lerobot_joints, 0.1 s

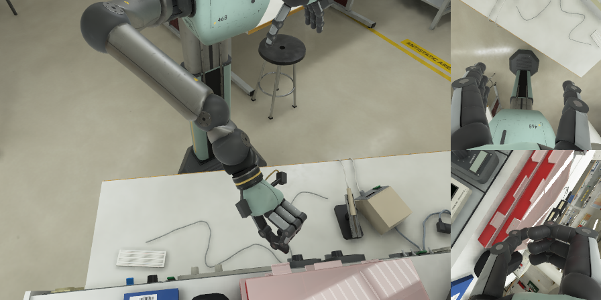R joints -60 139 43 83 -25 -9 110, 820 -327 129, 80 4 -59, 53 40 75, 0, tips 0 0 145, 23 11 109, 0 11 108, -23 11 109. L joints 152 9 -110 100 -70 59 -90, 411 -4 289, 0 0 -100, 0 -100 0, 126, tips 0 76 145, 23 -74 147, 0 -74 147, -23 -74 147. Torso joints 855. Camera 961 -546 774, -51 31 -80, 52 85 -1
{"right_j1.pos": -59.6, "right_j2.pos": 139.3, "right_j3.pos": 43.1, "right_j4.pos": 82.6, "right_j5.pos": -24.9, "right_j6.pos": -9.2, "right_j7.pos": 109.7, "right_grip.pos": 0, "right_thumb_x.pos": 0.0, "right_thumb_y.pos": 0.0, "right_thumb_z.pos": 144.8, "right_index_x.pos": 23.0, "right_index_y.pos": 11.1, "right_index_z.pos": 108.6, "right_middle_x.pos": 0.0, "right_middle_y.pos": 11.0, "right_middle_z.pos": 108.1, "right_ring_x.pos": -23.0, "right_ring_y.pos": 11.1, "right_ring_z.pos": 108.6, "left_j1.pos": 152.2, "left_j2.pos": 9.0, "left_j3.pos": -110.2, "left_j4.pos": 99.8, "left_j5.pos": -69.8, "left_j6.pos": 58.7, "left_j7.pos": -89.6, "left_grip.pos": 100, "left_thumb_x.pos": 0.0, "left_thumb_y.pos": 75.7, "left_thumb_z.pos": 144.9, "left_index_x.pos": 23.0, "left_index_y.pos": -74.0, "left_index_z.pos": 146.6, "left_middle_x.pos": 0.0, "left_middle_y.pos": -74.0, "left_middle_z.pos": 146.6, "left_ring_x.pos": -23.0, "left_ring_y.pos": -74.0, "left_ring_z.pos": 146.6, "t1.pos": 855.1}

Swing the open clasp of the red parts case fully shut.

{"right_j1.pos": -62.7, "right_j2.pos": 140.4, "right_j3.pos": 42.7, "right_j4.pos": 78.7, "right_j5.pos": -22.7, "right_j6.pos": -8.4, "right_j7.pos": 108.8, "right_grip.pos": 0, "right_thumb_x.pos": 0.0, "right_thumb_y.pos": 0.1, "right_thumb_z.pos": 144.9, "right_index_x.pos": 23.0, "right_index_y.pos": 11.4, "right_index_z.pos": 108.6, "right_middle_x.pos": 0.0, "right_middle_y.pos": 11.2, "right_middle_z.pos": 108.0, "right_ring_x.pos": -23.0, "right_ring_y.pos": 11.4, "right_ring_z.pos": 108.6, "left_j1.pos": 152.2, "left_j2.pos": 9.0, "left_j3.pos": -110.2, "left_j4.pos": 99.8, "left_j5.pos": -69.8, "left_j6.pos": 58.8, "left_j7.pos": -89.7, "left_grip.pos": 100, "left_thumb_x.pos": 0.0, "left_thumb_y.pos": 75.7, "left_thumb_z.pos": 144.9, "left_index_x.pos": 23.0, "left_index_y.pos": -74.0, "left_index_z.pos": 146.6, "left_middle_x.pos": 0.0, "left_middle_y.pos": -74.0, "left_middle_z.pos": 146.6, "left_ring_x.pos": -23.0, "left_ring_y.pos": -74.0, "left_ring_z.pos": 146.6, "t1.pos": 855.1}
